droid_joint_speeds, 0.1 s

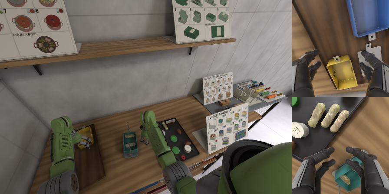R joints -4 -9 51 62 134 129 6, 498 -170 935, 0 0 -100, -66 75 0, 27, tips 18 -22 147, 18 22 146, -18 21 146, -18 -22 147. L joints 10 18 36 45 138 123 29, 591 286 951, 0 0 -100, 16 99 0, 106, tips 18 62 147, 18 -61 147, -18 -61 147, -18 61 147. Torso joints 836. Base. Camera 115 -27 1692, 72 -25 -65, -32 -95 0

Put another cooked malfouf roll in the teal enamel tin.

[0.53, -0.14, -0.11, 0.24, -0.01, -0.03, 0.64, 0.78, 0.000, 0.000, 0.000, 0.000, 0.000, 0.000, 0.000, 0.000, 0.000, 0.000, 0.000, 0.000, 0.00, 0.00, 0.00, 0.00, 0.00, 0.00, 0.00, 0.16, 0.000, 0.000, 0.000, 0.000, 0.000, 0.000, 0.000, 0.000, 0.000, 0.000, 0.000, 0.000, 0.000, 0.000, 0.000, 0.00]
